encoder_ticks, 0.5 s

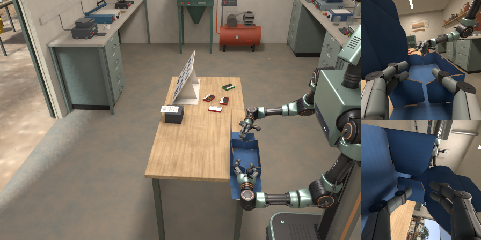R joints -6 31 86 116 -71 -108, 454 -211 866, 33 93 -14, -13 19 97, 36, tips 0 -27 145, 12 26 147, -12 26 146. L joints 8 4 76 94 -93 -15, 450 32 883, -3 -100 1, -99 3 -17, 47, tips 0 31 145, 12 -34 147, -12 -32 146. Torso joints 702. Base. Camera 624 1211 1955, 11 -82 -56, -99 -10 -4
1977,2400,3031,3365,1237,821,36,0,-27,145,12,26,147,-12,26,146,2143,2093,2918,3119,994,1878,47,0,31,145,12,-34,147,-12,-32,146,702,0,0,2048

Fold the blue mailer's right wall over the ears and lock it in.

1765,2600,3031,3675,1268,702,37,0,-27,145,12,26,147,-12,26,147,2144,2093,2902,3115,994,1874,52,0,34,146,12,-34,147,-12,-34,147,701,0,0,2048
